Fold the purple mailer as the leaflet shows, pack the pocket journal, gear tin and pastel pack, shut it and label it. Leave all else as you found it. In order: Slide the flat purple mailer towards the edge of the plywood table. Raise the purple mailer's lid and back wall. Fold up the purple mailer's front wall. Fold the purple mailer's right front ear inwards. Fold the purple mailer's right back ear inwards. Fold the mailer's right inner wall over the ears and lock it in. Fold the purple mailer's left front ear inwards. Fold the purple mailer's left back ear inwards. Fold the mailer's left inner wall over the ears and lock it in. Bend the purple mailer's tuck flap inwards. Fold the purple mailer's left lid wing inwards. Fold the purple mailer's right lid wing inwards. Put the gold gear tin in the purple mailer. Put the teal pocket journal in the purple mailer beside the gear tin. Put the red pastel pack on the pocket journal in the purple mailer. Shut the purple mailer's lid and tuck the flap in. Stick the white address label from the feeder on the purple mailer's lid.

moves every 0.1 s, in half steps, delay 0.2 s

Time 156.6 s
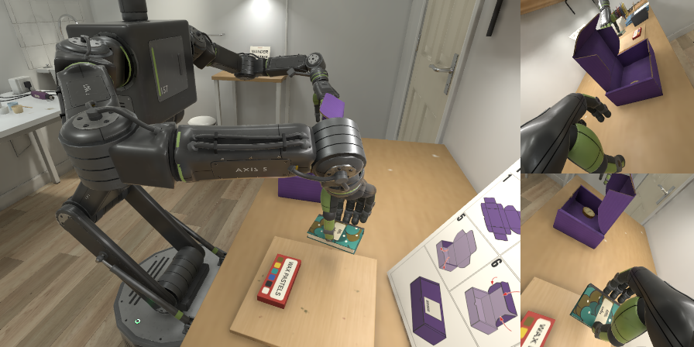C529 R530591364500600498558501581046t515517624i521579625m503579625r487578621l472575609e443540336 L553591510504598480480521596063t515492624i523414625m506414625r490460567l479461560e482555573

R450496577502552499500
R450498577503552501500
R449496575503552501500
R450496577502554499500e509520507
R450496584500560500500e537528517
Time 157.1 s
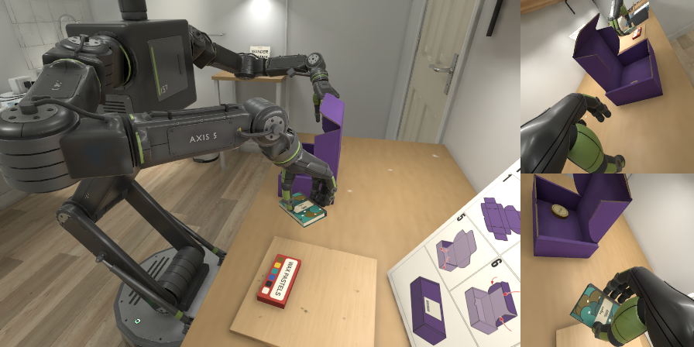C529 R517591384499600499590501544046t515517624i521579625m503579625r487578621l472575609e433537332 L553591510504598480480521596063t515492624i523414625m506414625r490460567l479461560e482555573

R458494591502560499500
R480492602501550497500
R502494614500540500500
R522496621500530500500t500513498i500493499r500499500e635528606
R536494624500522500500e624518622
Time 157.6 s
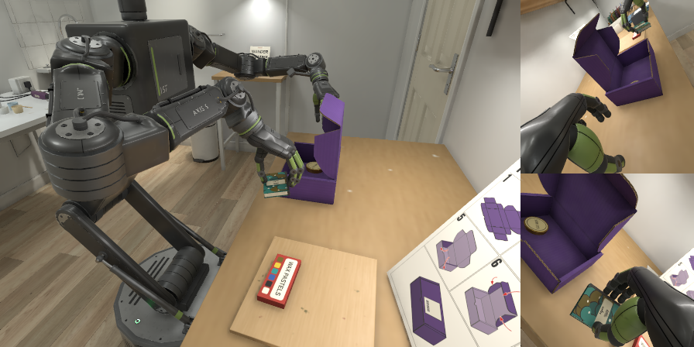C529 R507590410500600500600500495046t515517624i521579625m503579625r487578621l472575609e454547344 L553591510504598480480521596063t515492624i523414625m506414625r490460567l479461560e482555573

R542492621500520500500e606512629
R549496607500518500500e581506622
R568502569500512500500
R581514527500506500500
R572536500
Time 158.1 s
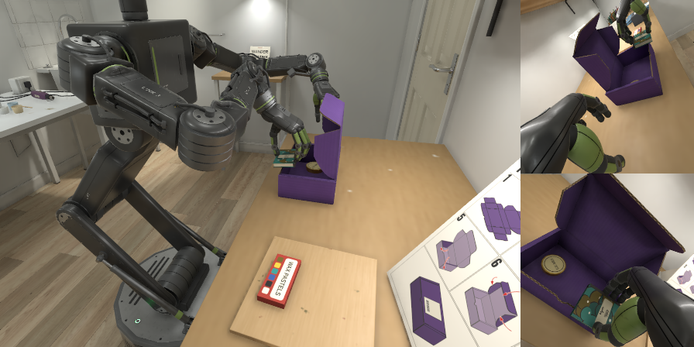C529 R519589441499600500597501475046t515517624i521578625m503578625r487578621l472575609e479549374 L553591510504598479480521596063t515492624i523414625m506414625r490460567l479461560e482555573

R550558490
R527576491
R508582494501498497500
R498570496
R498546496
